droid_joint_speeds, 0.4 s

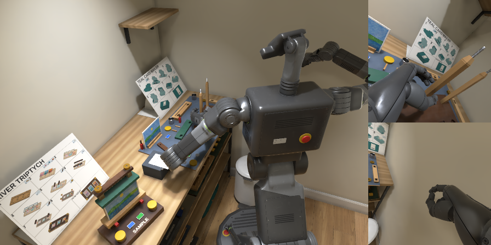R joints 69 75 -49 124 67 -67 37, 459 -291 1177, 26 5 -97, 94 20 26, 0, tips 32 78 95, 28 110 121, 6 40 64, -10 38 59, -22 37 55. L joints -1 49 -35 120 -42 -58 170, 464 277 966, 89 -40 -23, -41 -91 0, 30, tips 15 -24 124, 24 -69 126, 7 -69 125, -10 -40 66, -22 -40 58. Torso joints 374. Base. Camera -842 435 1860, 80 -3 -59, -9 -99 -7

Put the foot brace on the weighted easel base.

[-0.01, 0.00, 0.00, 0.00, 0.00, 0.01, 0.00, 1.00, 0.000, 0.000, 0.000, 0.000, 0.000, 0.000, 0.000, 0.000, 0.000, 0.000, 0.000, 0.000, 0.000, 0.000, 0.000, -0.48, -0.17, 0.26, 0.45, -0.13, -0.13, -0.62, 0.61, 0.000, 0.008, 0.000, 0.000, -0.010, 0.000, 0.000, -0.009, 0.000, 0.000, 0.000, 0.000, -0.001, 0.003, 0.002, 0.002, 0.000, 0.000, 0.000]
